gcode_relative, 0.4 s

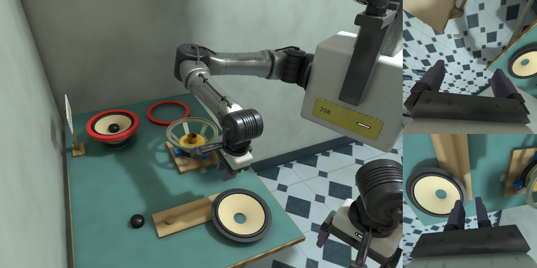R 497 -147 125, -1 -21 -98, -32 -93 20, 24. L 555 197 182, 0 0 -100, 0 -100 0, 94. Camera 966 202 688, -58 -55 -60, -69 72 0

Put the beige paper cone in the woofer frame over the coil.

T1 G91 G1 X7.6 Y18.3 Z-28.6 A0.7 B3.4 C5.6 S24.2
